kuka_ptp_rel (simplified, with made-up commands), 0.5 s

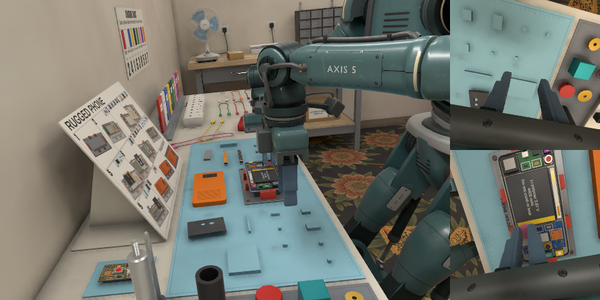R joints 46 25 -62 108 -121 93 -21, 388 -29 55, 0 24 -97, 100 0 0, 10. L joints 72 65 -79 116 81 -89 50, 401 284 124, 0 0 -100, 0 100 0, 40. Torso joints 370. Base. Camera 497 817 408, 0 -94 -35, -100 3 -9

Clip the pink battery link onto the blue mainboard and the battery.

R: PTP_REL {A1 -0.20, A2 -0.43, A3 -0.58, A4 -0.99, A5 -0.44, A6 -0.68, A7 -0.78}
R: GRIP(8.0)
